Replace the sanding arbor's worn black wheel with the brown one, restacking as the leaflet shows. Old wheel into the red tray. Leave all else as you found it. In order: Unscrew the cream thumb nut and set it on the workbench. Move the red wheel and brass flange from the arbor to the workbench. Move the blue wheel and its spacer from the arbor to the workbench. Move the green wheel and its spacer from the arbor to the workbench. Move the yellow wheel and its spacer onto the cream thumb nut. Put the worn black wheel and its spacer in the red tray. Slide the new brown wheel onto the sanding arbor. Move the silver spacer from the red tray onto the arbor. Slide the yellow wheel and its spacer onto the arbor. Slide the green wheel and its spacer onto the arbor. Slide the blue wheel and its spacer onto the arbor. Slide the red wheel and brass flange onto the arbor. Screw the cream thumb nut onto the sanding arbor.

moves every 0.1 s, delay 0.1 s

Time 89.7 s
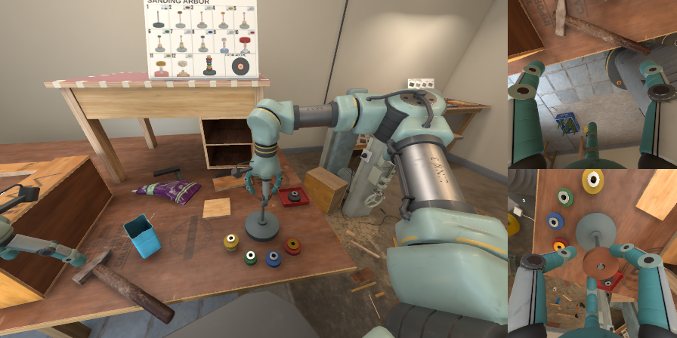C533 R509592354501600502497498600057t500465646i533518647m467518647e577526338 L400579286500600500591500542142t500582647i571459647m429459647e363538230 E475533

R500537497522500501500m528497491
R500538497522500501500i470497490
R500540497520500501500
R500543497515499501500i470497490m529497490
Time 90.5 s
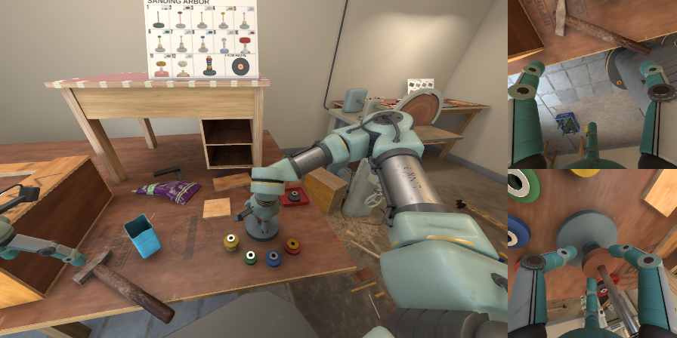C533 R509618353499593536497464593056t500465646i532517646m467518647e574538342 L400579286500600500591500542142t500582647i571459647m429459647e363538230 E475533

Rt500496500i475501492m525500492
R501499500t500491500i483505494m519504494
R501497500t500489501i485506496m518504495
Rt500488500i486507496m516504495
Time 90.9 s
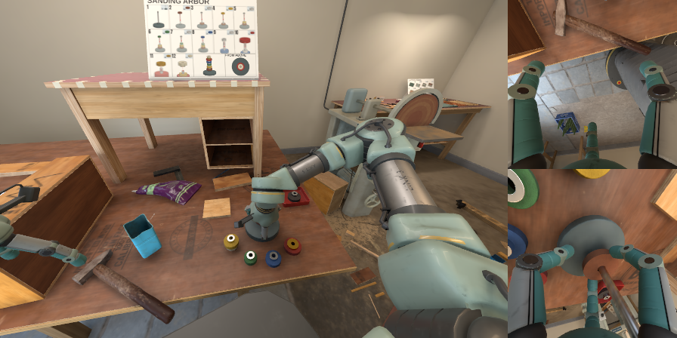C533 R508622353499593536497464593061t500460646i532519646m466520646e573541343 L400579286500600500591500542142t500582647i571459647m429459647e363538230 E475533

R501494501t500492500i485505496m517502495
R501483501t500486500i492509498m510506498
R500469501500500500500t500489501i495507499m508506499
R500452501496500500500t500497500i496508499m505507499
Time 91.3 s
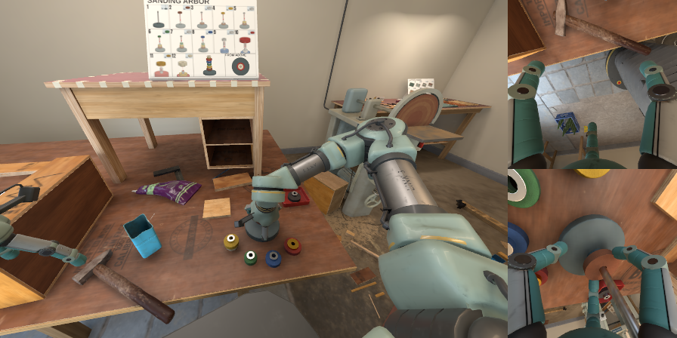C533 R509621353499593536497464593072t500449646i533523645m467522645e574540343 L400579286500600500591500543142t500582647i571459647m429459647e363538230 E475533

R500441501490500499500t500504500i497507499m503506499
R501436502484500499500i506500501m496502501
R501435502479500499500i512498502m488499502
R500436502476500500500i512497502m487497502
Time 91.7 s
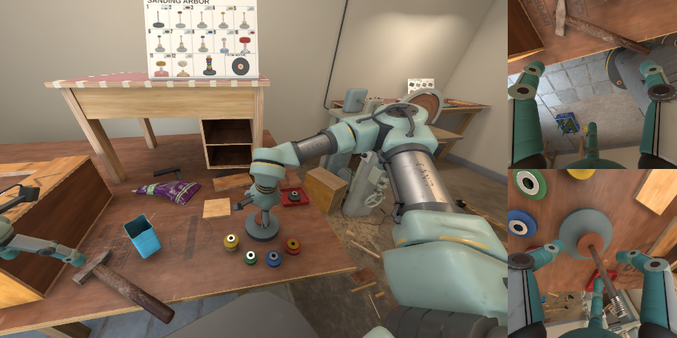C533 R509605354500596528497472596077t500447646i532531645m469530645e577531339 L400579286500600500591500542142t500582647i571459647m429459647e363538230 E475533

R502438503476501500500t500504500i499491501m501491501
R511450512482506501500t500512500i492490500m508490500
R523466524490512500500t500512500m510492500
R536482537496516500500t500512500i490493500m511493500
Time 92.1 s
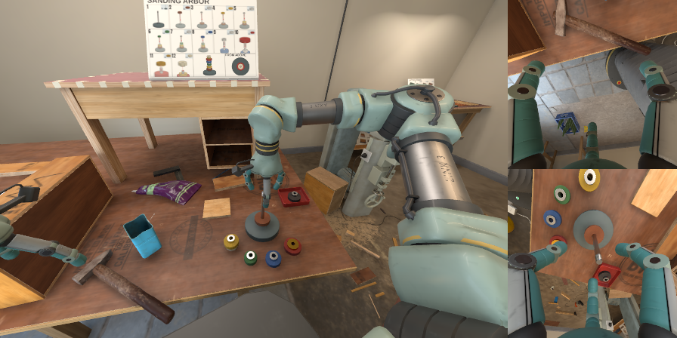C533 R509586354500600503498497600073t500452647i537522647m464522647e578522336 L400579286500600500591500542142t500582647i571459647m429459647e363538230 E475533

R544492546499518500500t500512500i489494500m510494500
R548497550500518500500t500512500i494497500m505497500
R550500551501518500500t500505500i495497500m504498500
R549504550501519499500t500502500i499499500m501499500
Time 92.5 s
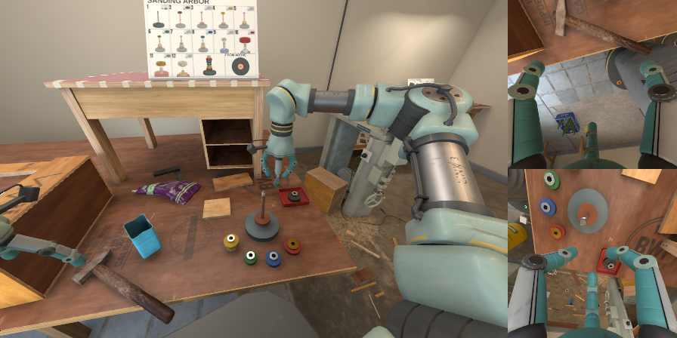C533 R521582368499600499517501599044t500469647i526515647m475514647e584523334 L400579286500600500591500542142t500582647i571459647m429459647e363538230 E475533

R548510549501520499500t500503499i494496498m506497498
R543523544500520499500t500503500i499499500m501500500
R537536538501519500500t500503500i496498499m504498499
R527551528501517500500t500500501i501501501m498501501
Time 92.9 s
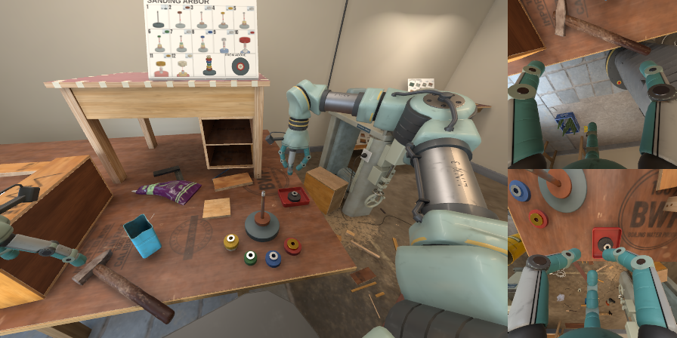C533 R537585384500600499538501593036t500473646i522513646m478513646e586526334 L400579286500600500591500542142t500582647i571459647m429459647e363538230 E475533

R518560518501515500500
R509566508501513500500
R504566502501512500500
R501558499501509500500
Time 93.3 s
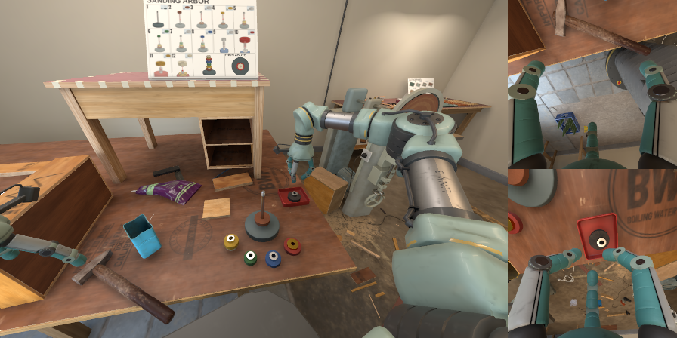C533 R544603392500600500554501584038t500473647i523513647m477513647e588537336 L400579286500600500591500542142t500582647i571459647m429459647e363538229 E475533

R500545499501507500500
R500527498
R500513498500502500500
hold
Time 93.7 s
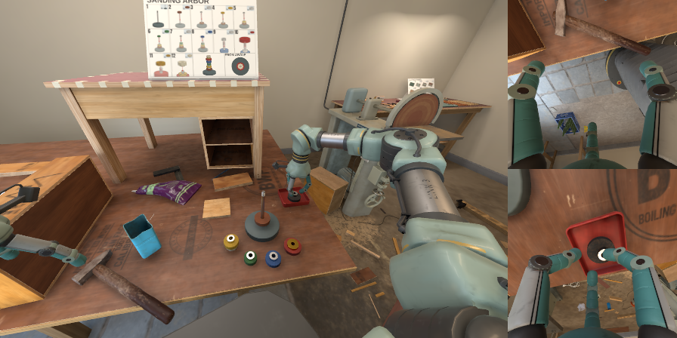C533 R544620392500600500561500579038t500473647i523513647m477514647e588545338 L400579286500600500591500542142t500582647i571459647m429459647e363538229 E475533

hold
hold
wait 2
R500498500500497500500
R501498501500493500500
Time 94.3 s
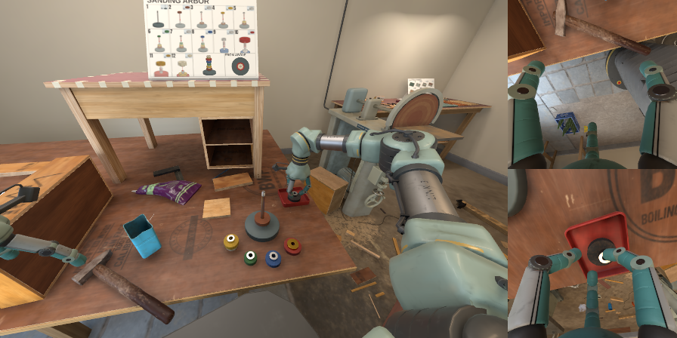C533 R544621392500600500562500579038t500473647i523513647m477514647e588546338 L400579286500600500591500543142t500582647i571459647m429459647e363538229 E475533

R502498502500487500500
R502499503500483500500
R502499503501481500500
R502499504501480500500
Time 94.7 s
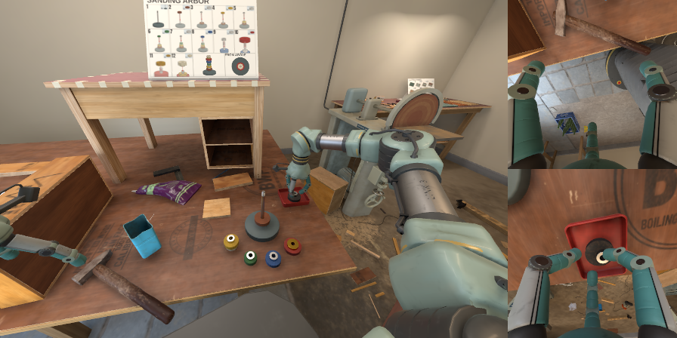C533 R545621393500600500550500587038t500473647i523513647m477514647e587546338 L400579286500600500591500542142t500582647i571459647m429459647e363538229 E475533

R503499504500479500500
R503500504500480500500
R502508502500484500500
R501517501500490500500
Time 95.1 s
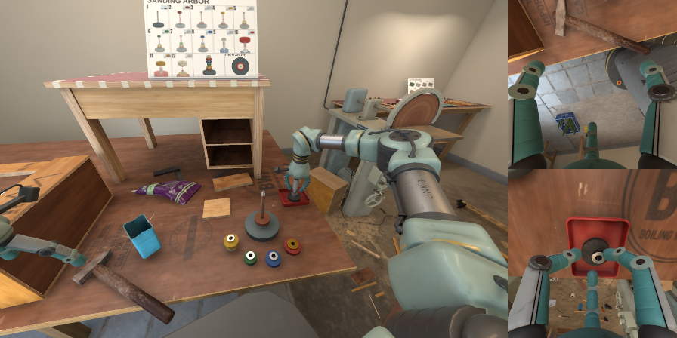C533 R546621394500600500529500596038t500473647i523513647m477514647e587546339 L400579286500600500591500542142t500582647i571459647m429459647e363538229 E475533

R501518500500495500500
R501513499t500505500i496497500m504498500
R500506499t500506500i495497500m505497500
Rt500506500i495497500m505497500
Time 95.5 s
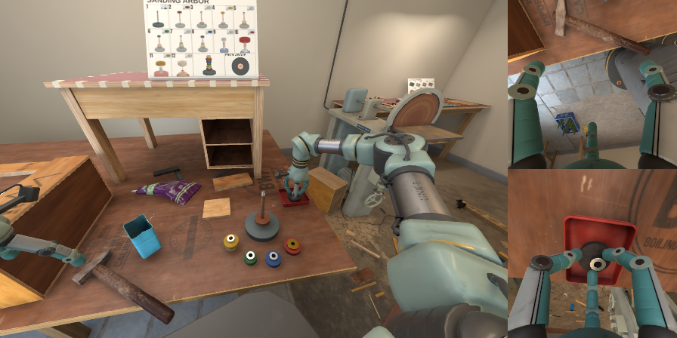C533 R546626395500600500523500597034t500475647i521512647m478513647e586549339 L400579286500600500591500542142t500582647i571459647m429459647e363538229 E475533

R500500499t500506500i495497500m505497500
Rt500502499i497498499m503498499
Rt500504498i493497497m507497497
R500497499t500506496i489495494m511495494
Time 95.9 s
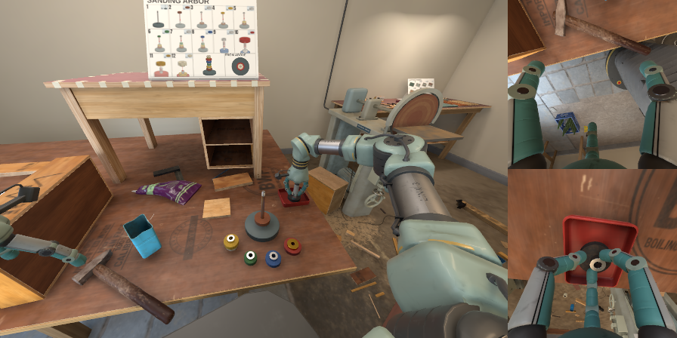C533 R546627395500600500523500597025t500481647i519510647m481510647e586549340 L400579286500600500591500542142t500582647i571459647m429459647e363538229 E475533

R500486499t500506497i489495494m511495494
R500470499i489496495
R500452498500499500500
R501438498
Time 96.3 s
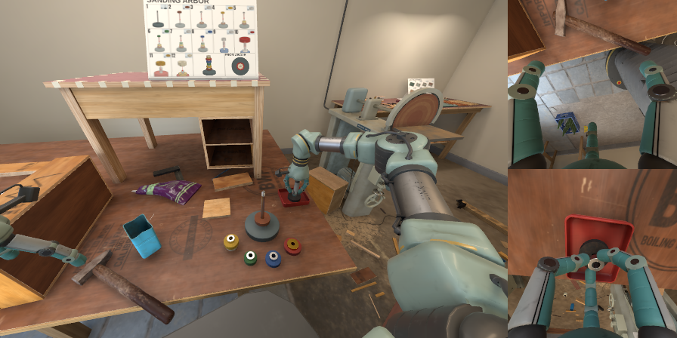C533 R546622395500600500523500597018t500487643i518506645m482507645e586547339 L400579286500600500591500542142t500582647i571459647m429459647e363538229 E475533

R500430498
R499427498500499500500
R495427494
R490430489500498500500
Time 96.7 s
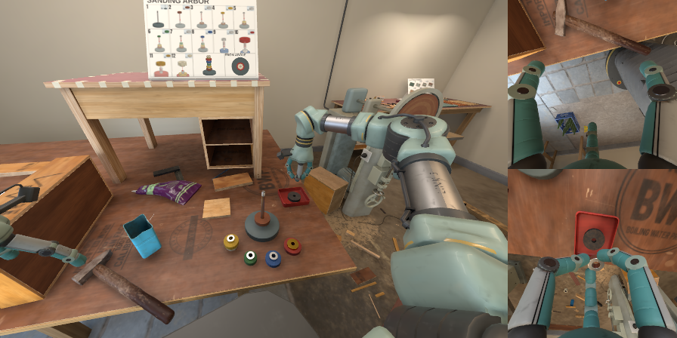C533 R546601395499600500522500598018t500487643i518506645m482507645e587537337 L400579286500600500591500542142t500582647i571459647m429459647e363538229 E475533

R480438478500496499500
R470449468500493499500
R460465458500491499500e492475494
R454479453500490500500e492482496
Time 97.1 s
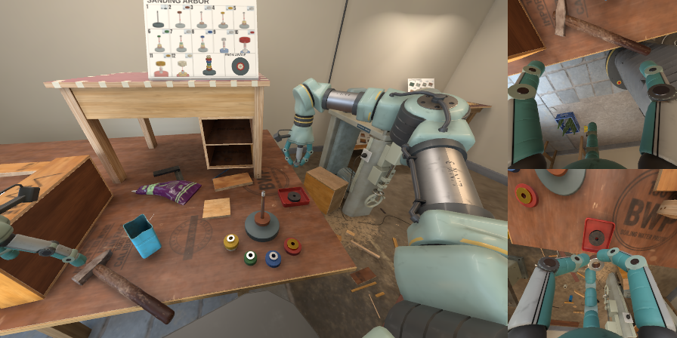C533 R539582388500600500517500599018t500487643i518506645m482507645e585526334 L400579286500600500591500542142t500582647i571459647m429459647e363538229 E475533

R450491449500490500500
R450497448499491500500
R450500448499491500500
R451500450499491501500
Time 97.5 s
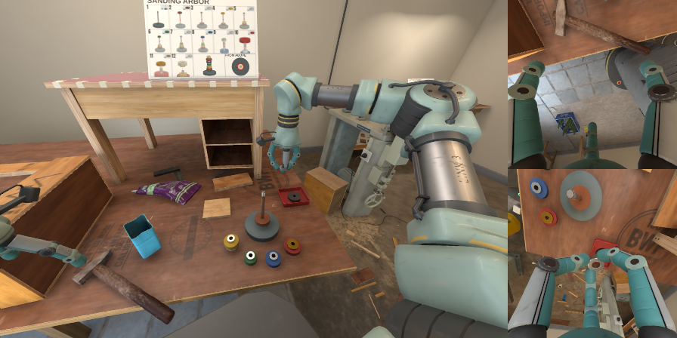C533 R523579372500600501506499600018t500487643i518506645m482507645e583521333 L400579286500600500591500542142t500582647i571459647m429459647e363538230 E475533

R458501456500492501500
R467500464500494501500
R480500477
hold
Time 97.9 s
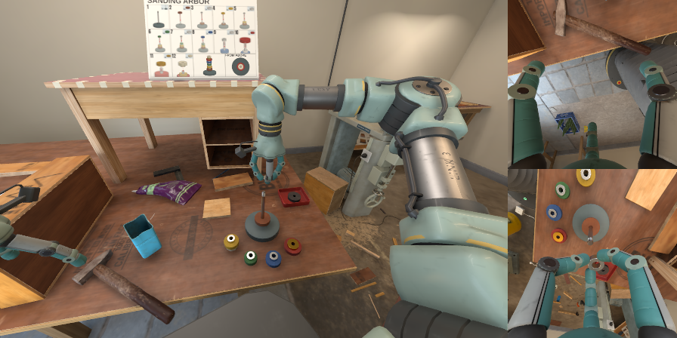C533 R510579359500600501498499600018t500487643i518506645m482507645e577520335 L400579286500600500591500542142t500582647i571459647m429459647e363538230 E475533

hold
hold
hold
R501510496502500501500
R501519493504500503500
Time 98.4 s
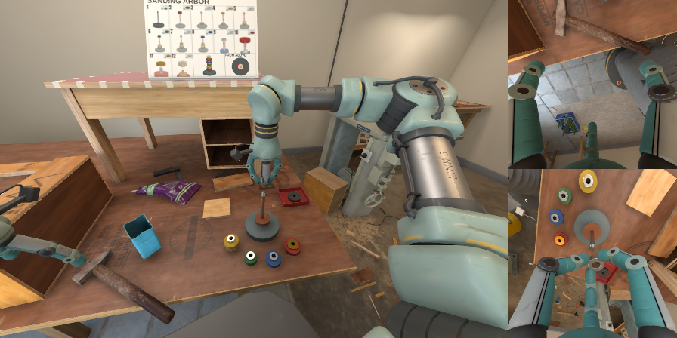C533 R508579357500600501497499600018t500487643i518506645m482507645e576520335 L400579286500600500591500542142t500582647i571459647m429459647e363538229 E475533

R501523493
R502518495
R501511498501500501500
R501507498
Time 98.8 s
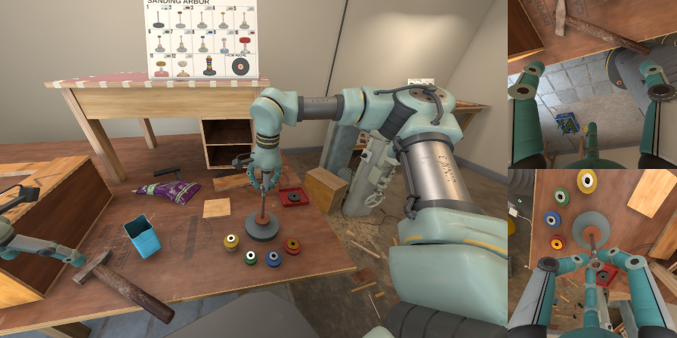C533 R508585356497600504497496600018t500487643i518506645m482507645e578523336 L400579286500600500591500542142t500582647i571459647m429459647e363538230 E475533

R500505499
R501504499m511499496
hold
hold
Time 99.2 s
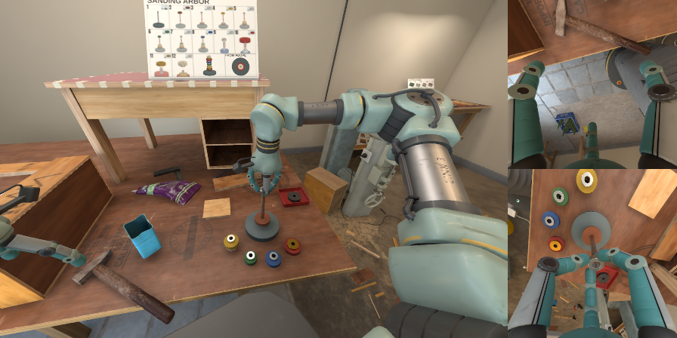C533 R508588356497600504497496600018t500487643i518506645m482507645e579525336 L400579286500600500591500543142t500582647i571459647m429459647e363538230 E475533

hold
hold
R500508498502500500500
R500518498505500500500m510498496
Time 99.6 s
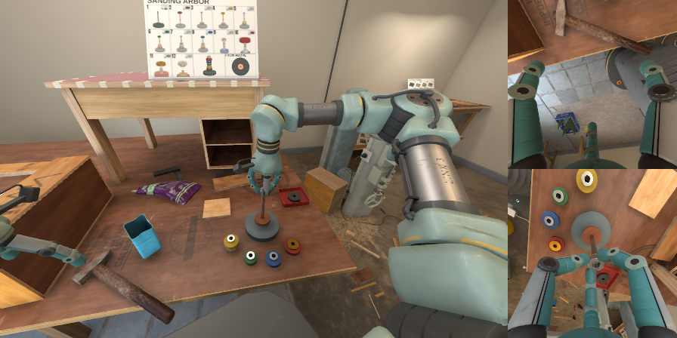C533 R509588356497600504497496600018t500487643i518506645m482507645e579525337 L400579286500600500591500542142t500582647i571459647m429459647e363538230 E475533

R501529497511500500500
R501534497518500500500
R501536496523501501500
R500538496524501501500
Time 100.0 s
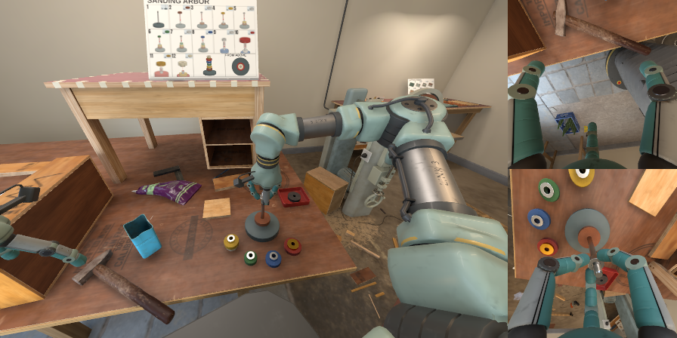C533 R509597355498598517497483598018t500487643i518506645m482507645e579528337 L400579286500600500591500542142t500582647i571459647m429459647e363538229 E475533

R500540496522501501500
R500543497518500501500
R500540498512500501500
R500534498i491499497m508499498
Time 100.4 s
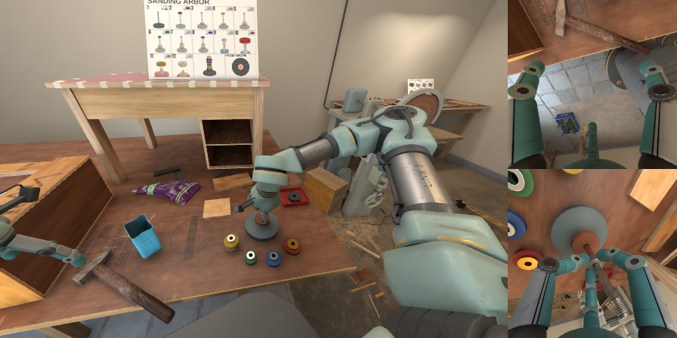C533 R509611355497592540498460592018t500487643i518506645m482507645e577533340 L400579286500600500591500542142t500582647i571459647m429459647e363538230 E475533

R500520499i497500499m503499499
Rt500499500i501500500m499500500
R501500500t500498500i502501500m499501500
R501494499t500496500i503502500m498502500
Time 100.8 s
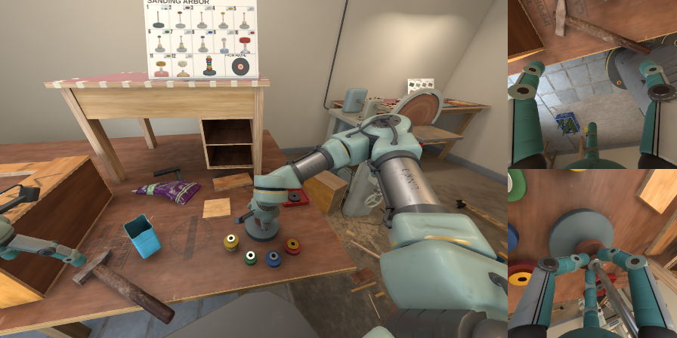C533 R508618355497590543498457590021t500486644i519506646m480507646e575538342 L400579286500600500591500542142t500582647i571459647m429459647e363538230 E475533

R501483499t500495500i504503500m497503500
R501470499499500500500t500492502i503505501m496504500
R501458501493500500500t500492503m498504501
R501450502486499499500t500494502i501504500
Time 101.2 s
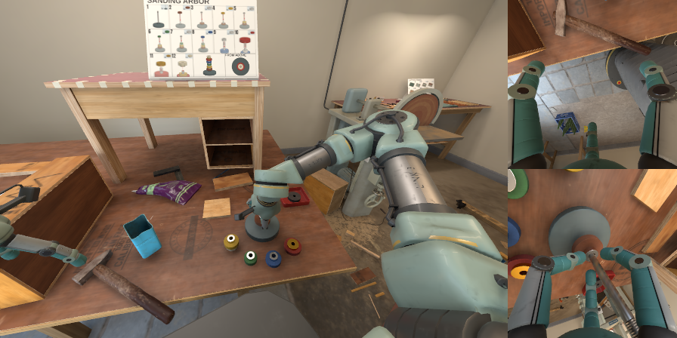C533 R509612355496590543498457590031t500479645i523510646m477511646e575536341 L400579286500600500591500542142t500582647i571459647m429459647e363538229 E475533

R501447502480499499500t500496501i501502500
R500445502477499499500i500502500m500501500
R500445502476500500500
R497447499477500500500t500495500i504503500m496503500
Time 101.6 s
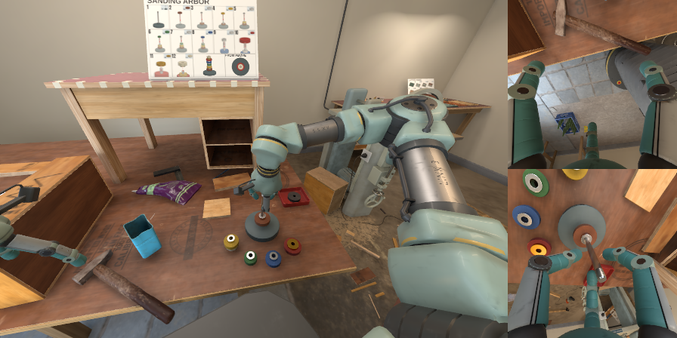C533 R509596356498597523497477597037t500474646i523513646m477513647e579528337 L400579286500600500591500542142t500582647i571459647m429459647e363538230 E475533

R484457487482499500500t500487500i511506500m489507500
R469470473t500486500i513507500m487507500
R455484461495499499500
R448496455497500498500
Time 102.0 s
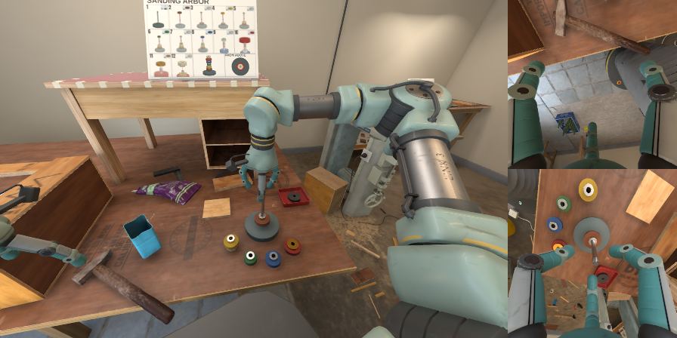C533 R503583351497600504497496600062t500461646i534519646m466519647e575521336 L400579286500600500591500542142t500582647i571459647m429459647e363538229 E475533

R447511454e444496510
R452526457498500499500m500501500
R464544468498500500500
R477558478
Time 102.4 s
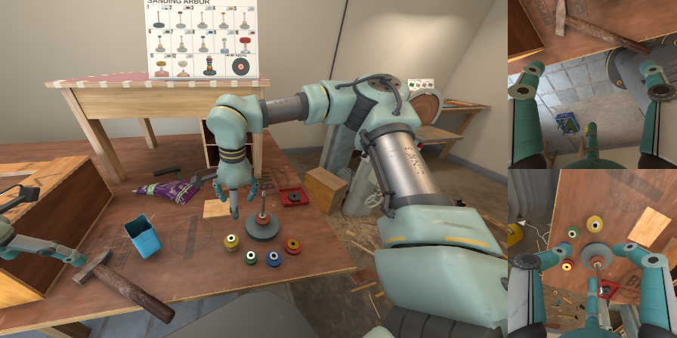C533 R487587337500600502497498600068t500458646i537521646m464521647e559519339 L400579286500600500591500542142t500582647i571459647m429459647e363538230 E475533

R489568489
R496570495499500500500
R500562498
R501550499
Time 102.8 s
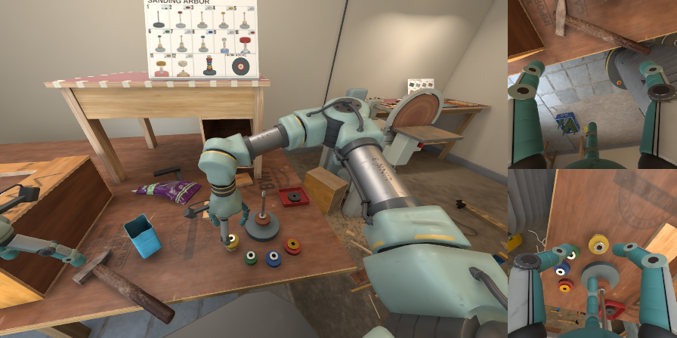C533 R482608333500600500497500600068t500458646i537521646m464521647e550530344 L400579286500600500591500542142t500582647i571459647m429459647e363538230 E475533

R501531499
hold
hold
hold
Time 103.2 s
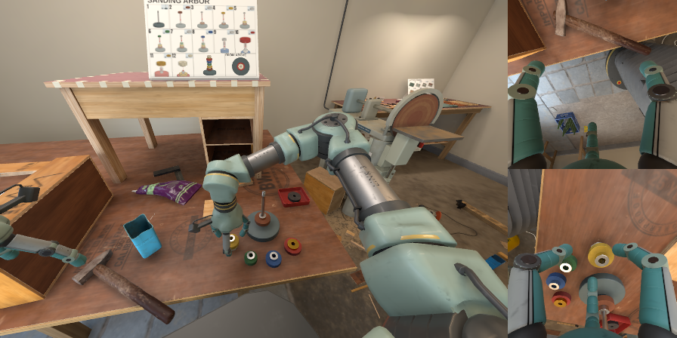C533 R482619333500600500497500600068t500458646i537521646m464521647e548539346 L400579286500600500591500542142t500582647i571459647m429459647e363538229 E475533

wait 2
R501505500
R500511501
R500518501
R500520501t500504500i496498500m504498500
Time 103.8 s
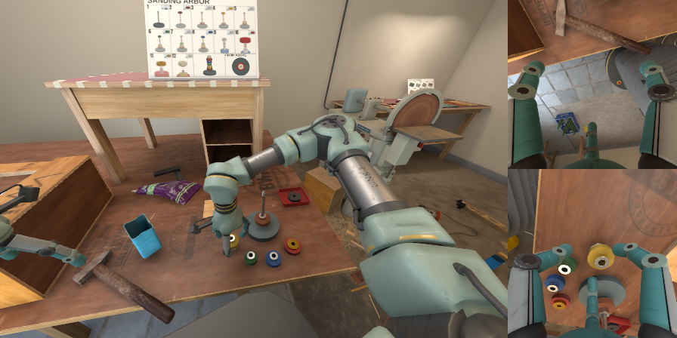C533 R482621333500600500497500600068t500458646i537521646m464521647e548540347 L400579286500600500591500543142t500582647i571459647m429459647e363538230 E475533

R501517500t500511500i490495500m509494500
R501511500t500503500i496498500m505497499
Rt500501500m502499500
R501501499t500501500i499499500m502499500
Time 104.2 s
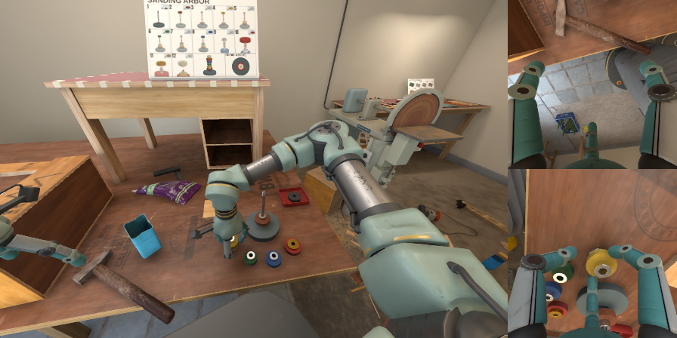C533 R482627333500600500497500600055t500465646i531518646m469517646e547543347 L400579286500600500591500542142t500582647i571459647m429459647e363538229 E475533

Rt500506499i494497499m506497499
R501497499t500509498i489494497m511494497
R501486499t500508498i488494497m512493496
R501471500i489495497
